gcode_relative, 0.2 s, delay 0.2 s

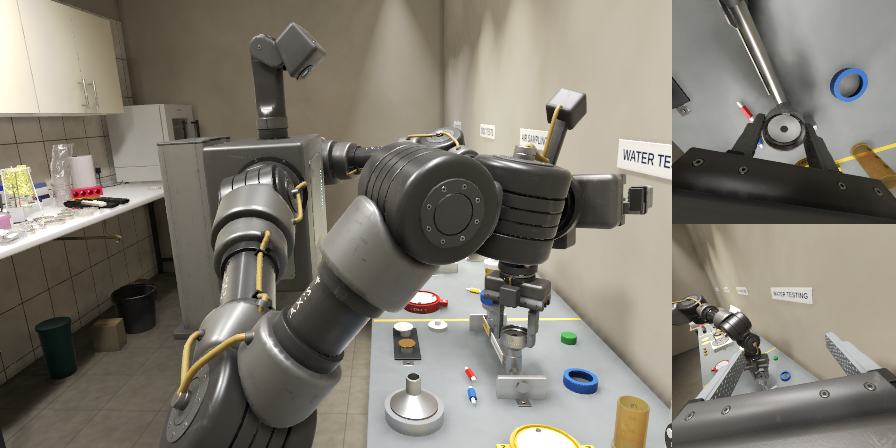R 473 -422 439, 61 78 -12, 79 -61 7, 110. L 515 -109 103, 0 0 -100, 78 -62 0, 52. Base. Camera 234 -935 541, -7 97 -23, 100 6 -6

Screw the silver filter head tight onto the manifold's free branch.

T2 G91 G1 X0.6 Y-0.3 Z-0.1 A0.0 B0.0 C-21.9 S42.0
